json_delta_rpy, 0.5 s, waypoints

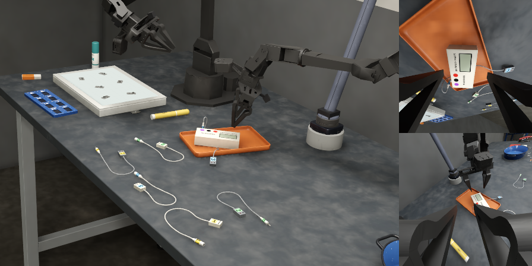R 319 -324 233, -49 71 -51, 85 52 -9, 25. L 247 -113 87, 23 -25 -94, 72 69 0, 66. Camera 1343 1040 734, -59 -70 -40, -78 62 7

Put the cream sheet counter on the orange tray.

{"right": {"position": {"x": 0.0, "y": 0.0, "z": -0.2}, "rotation": {"roll": 0.0, "pitch": 0.1, "yaw": 0.0}}, "left": {"position": {"x": -1.6, "y": 25.2, "z": 34.7}, "rotation": {"roll": 0.4, "pitch": 0.0, "yaw": 0.1}}}
